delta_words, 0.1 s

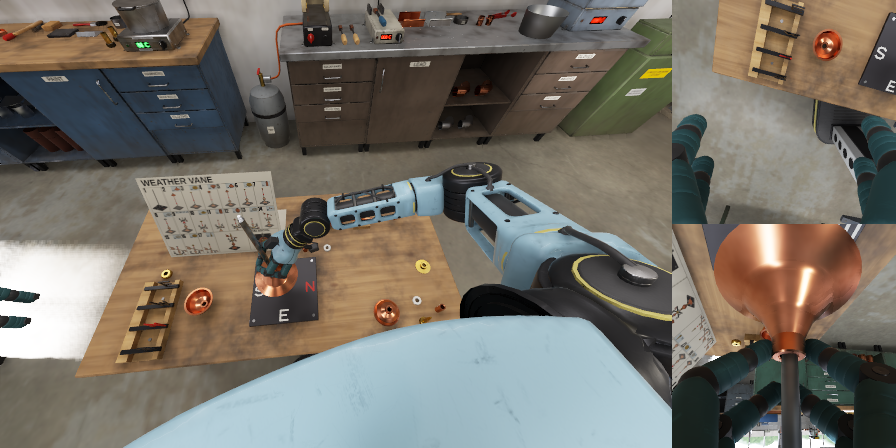R -185 564 229, -64 74 -20, 29 0 -96, 19, tips 19 -14 131, 19 21 131, -19 8 128, -19 -7 129. L -522 343 49, 0 100 0, 94 0 34, 112, tips 19 66 131, 19 -66 131, -19 -66 131, -19 66 131. Base. Camera 780, 0 84 54, 100 0 0

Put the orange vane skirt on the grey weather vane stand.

R right 1 down 63 away 1 tipaway 0 close 15t500504499i500488496m500499500r500501500 L right 0 B500500500
